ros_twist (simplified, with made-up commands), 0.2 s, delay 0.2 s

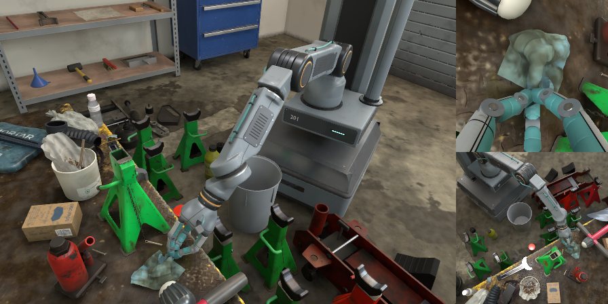R 866 -59 308, 60 -22 -77, -11 -97 20, 0, tips 0 -6 148, 7 2 149, -8 6 149. Camera 1205 296 980, -68 -43 -60, -56 83 4

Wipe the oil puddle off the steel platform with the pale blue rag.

twist: {linear: {x: 0.028, y: -0.019, z: -0.001}, angular: {x: -0.03, y: -0.06, z: 0.00}}
gripper: {position: 0.001}
thumb: {thumb_x: 0.000, thumb_y: 0.000, thumb_z: 0.000}
index: {index_x: 0.000, index_y: 0.000, index_z: 0.000}
middle: {middle_x: 0.000, middle_y: 0.000, middle_z: 0.000}
